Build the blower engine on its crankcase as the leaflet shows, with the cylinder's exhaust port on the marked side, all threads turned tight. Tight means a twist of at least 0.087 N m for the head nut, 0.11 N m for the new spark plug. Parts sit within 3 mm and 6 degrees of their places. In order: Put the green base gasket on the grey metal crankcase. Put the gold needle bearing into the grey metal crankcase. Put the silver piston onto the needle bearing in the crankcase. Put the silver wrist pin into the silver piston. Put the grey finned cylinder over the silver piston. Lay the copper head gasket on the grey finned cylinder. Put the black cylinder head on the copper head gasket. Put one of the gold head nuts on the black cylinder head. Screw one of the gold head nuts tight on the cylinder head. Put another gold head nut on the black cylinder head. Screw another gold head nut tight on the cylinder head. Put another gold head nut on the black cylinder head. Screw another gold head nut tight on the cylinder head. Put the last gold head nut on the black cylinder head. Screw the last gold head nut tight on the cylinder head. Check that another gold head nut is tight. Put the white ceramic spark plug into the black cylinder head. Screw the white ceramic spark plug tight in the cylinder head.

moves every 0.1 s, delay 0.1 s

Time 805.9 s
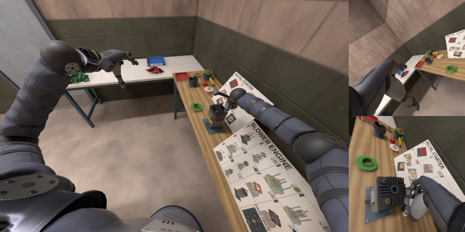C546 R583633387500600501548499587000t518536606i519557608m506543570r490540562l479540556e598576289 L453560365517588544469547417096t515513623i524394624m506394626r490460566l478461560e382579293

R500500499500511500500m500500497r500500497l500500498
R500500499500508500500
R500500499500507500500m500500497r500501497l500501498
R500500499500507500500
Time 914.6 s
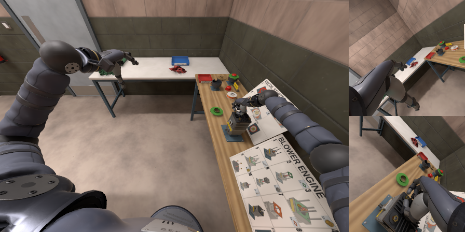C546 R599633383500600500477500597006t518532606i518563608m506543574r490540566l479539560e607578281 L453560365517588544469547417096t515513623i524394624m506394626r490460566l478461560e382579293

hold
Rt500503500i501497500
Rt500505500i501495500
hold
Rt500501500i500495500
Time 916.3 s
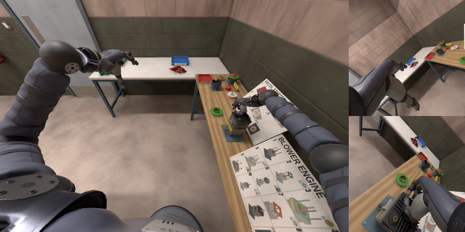C546 R599633383500600500478500597000t517535606i518556608m506543567r491540559l479540554e607578281 L453560365517588544469547417096t515513623i524394624m506394626r490460566l478461560e382579293

R500500499500514500500m500500497r500501498l500501498
R501500499500517500500e505496498
R501500499500518500500
R501500499500518500500m500501499r499501499l500501499
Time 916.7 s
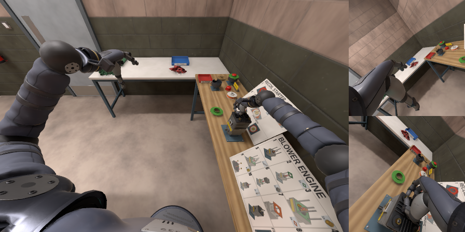C546 R599633383500600500498500600000t517535606i518556609m506543564r491541557l479541552e609577280 L453559365517588544469547417096t515513623i524394624m506394626r490460566l478461560e382579293

R501500499500517500500
R501500499500517500500
R501500499499517500500i504482487m500501499r500502499
R501500499499514500500
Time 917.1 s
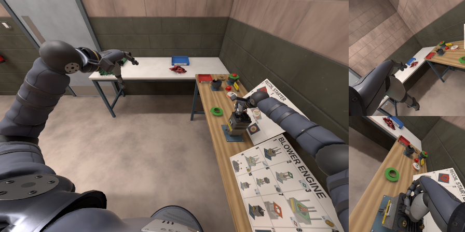C546 R599633383500600501524499597000t516535606i518556609m506544563r490541556l478541551e609577280 L453559365517588544469547417096t515513623i524394624m506394626r490460566l478461560e382579293

R500500499500510500500
R500500499500507500500
R500500499500507500500
R500500499500507500500e498496503
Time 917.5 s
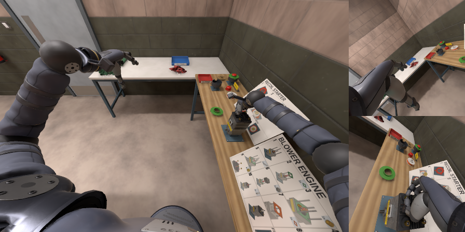C546 R599633383500600500538500593000t515535606i519556609m506545562r490543556l478542551e608577281 L453559365517588544469547417096t515513623i524394624m506394626r490460566l478461560e382579293

R500500499499507500500
R500500499499507500500
R500500499500507500500
R500500498500507500500
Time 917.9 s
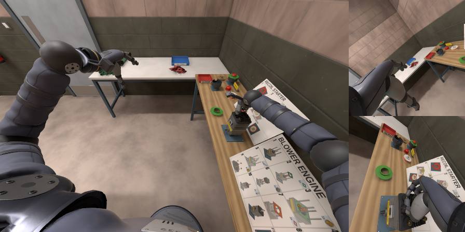C546 R599633383500600500548500588000t515535606i519556609m506545562r490543556l478542551e607576283 L453560365517588544469547417096t515513623i524394624m506394626r490460566l478461560e382579293

R500500498500507500500
R500500499500507500500t506518490
R500500499500507500500
R500500499500506500500
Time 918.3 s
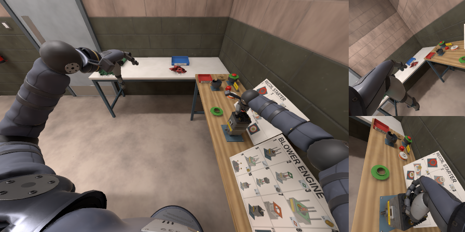C546 R599633383500600500557500582000t515535606i519556609m506545562r490543556l478542551e605576284 L453560365517588544469547417096t515513623i524394624m506394626r490460566l478461560e382579293

R499500499500506500500
R499500500500507500500t505516490i504483488
R499500500500507500500
R498500500500507500500t505517489i504483487
